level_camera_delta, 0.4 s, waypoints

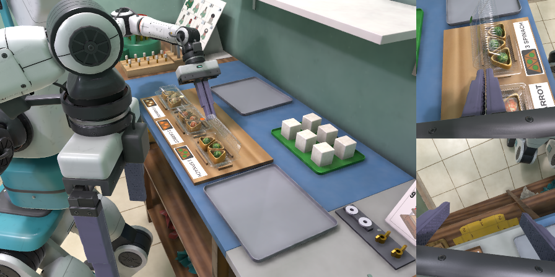R -116 355 323, 0 100 0, 9 0 100, 128. L 3 529 934, 27 77 -58, -91 0 -42, 4. Base. Camera 616, -1 55 84, 100 1 0

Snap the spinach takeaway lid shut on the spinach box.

R500500500 L480507491500500500503
